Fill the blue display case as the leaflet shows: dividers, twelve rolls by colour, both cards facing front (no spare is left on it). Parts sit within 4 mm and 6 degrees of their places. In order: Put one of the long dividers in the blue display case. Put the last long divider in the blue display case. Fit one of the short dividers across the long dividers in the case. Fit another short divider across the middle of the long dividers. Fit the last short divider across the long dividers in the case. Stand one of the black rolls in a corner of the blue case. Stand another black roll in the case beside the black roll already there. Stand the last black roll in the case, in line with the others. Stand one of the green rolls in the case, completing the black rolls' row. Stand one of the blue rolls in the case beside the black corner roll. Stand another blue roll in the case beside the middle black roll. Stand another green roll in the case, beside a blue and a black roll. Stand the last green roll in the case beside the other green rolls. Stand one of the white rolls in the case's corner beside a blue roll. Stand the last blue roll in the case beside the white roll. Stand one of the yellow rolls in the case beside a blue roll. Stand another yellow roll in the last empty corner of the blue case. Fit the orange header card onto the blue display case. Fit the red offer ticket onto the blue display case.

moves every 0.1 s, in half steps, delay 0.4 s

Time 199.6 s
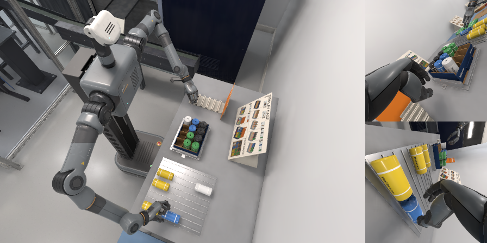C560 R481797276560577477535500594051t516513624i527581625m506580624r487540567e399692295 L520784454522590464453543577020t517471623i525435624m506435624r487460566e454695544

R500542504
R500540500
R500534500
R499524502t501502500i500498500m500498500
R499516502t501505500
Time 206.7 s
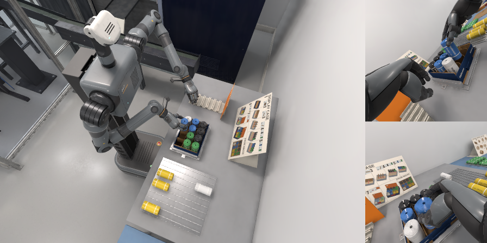C560 R507777408570566527537499407040t516519623i526575625m506576625r487542557e395756361 L520784454522590464453543577020t517471623i525435624m506435624r487460566e454695544

R498536499
R501544498
R501542498
R500534500t503526494i499488498m500487496
R498522499t501509499i500496500m500495499
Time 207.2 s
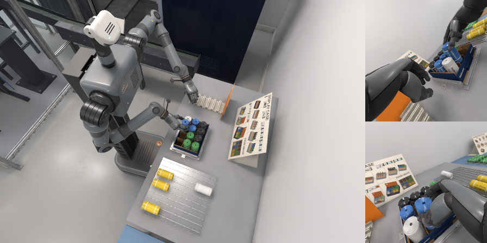C560 R508782408571565527537499407040t517519623i526575625m506576624r486543557e395756361 L520784454522590464453543577020t517471623i525435624m506435624r487460566e454695544

R498512499t500499500i500501500m500501500
R500506500t500499500i500501500
R500502500t500499500i500502500m500502500
hold
hold
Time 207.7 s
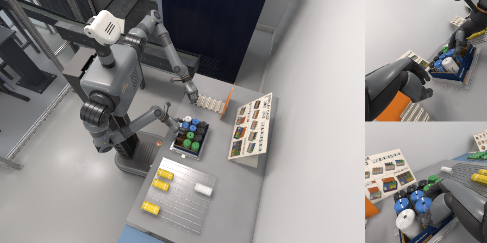C560 R508792408571565527537499407042t517517624i526575625m506576625r486543557e396756361 L520784454522590464453543577020t517471623i525435624m506435624r487460566e454695544

R500502500t500497500i500504500m500504500
Rt500496500i501506500m500503500r500498504
R500496500t500497500m500501500r500497507
R500488500t500499500i500502500
R499474497497498497500t500501500r500499505
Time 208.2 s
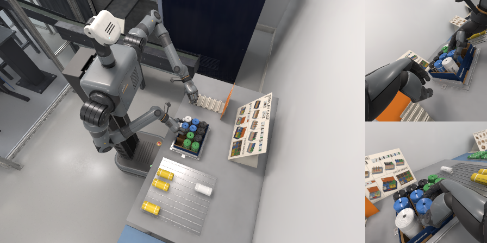C560 R508792408570565527537499407046t517515624i526577625m506578625r486543557e396756361 L520784454522590463453543577020t517471623i525435624m506435624r487460566e454695544

R498462495494494493500i500499500r500500504
R496460490489484489500i500498500
R493464486483478482500
R492468482478476480500
R490470477475476481500
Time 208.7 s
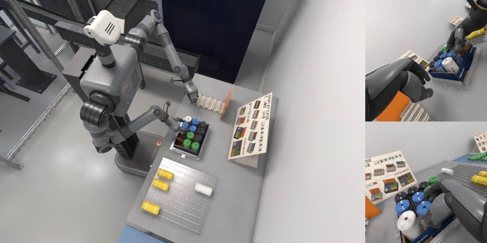C560 R508788408571565527538497407052t517513624i527582625m506580625r487540564e395756360 L520784454522590463453543577020t517471623i525435624m506435624r487460566e454695544

R489472474474478483500
R487476473472480484500
R487480469472482484500
R486482466471482486500
R485484464468482489500
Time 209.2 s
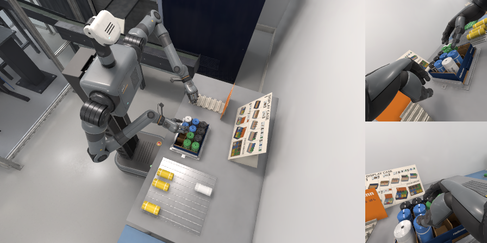C560 R505779403575559531554474420051t517513624i527581625m506580625r487540567e393753347 L520784454522590463453543577020t517471623i525435624m506435624r487460566e454695544

R484486461465484490500
R482490458467486491500
R481494458466486493500e495456444
R481496456465486495500
R482496454465488496500
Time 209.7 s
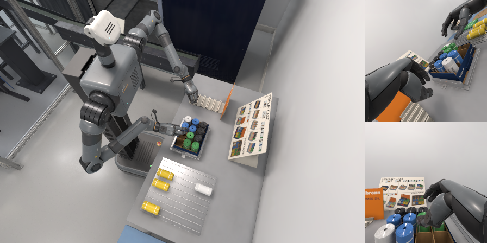C560 R502773394577558527561446442051t517513624i527581625m506580625r487540567e390745330 L520784454522590463453543577020t517471623i525435624m506435624r487460566e454696544

R480500453464488498500
R478502452464488498500
R477504452465488501500
R477504452465488501500
R478506452464486503500
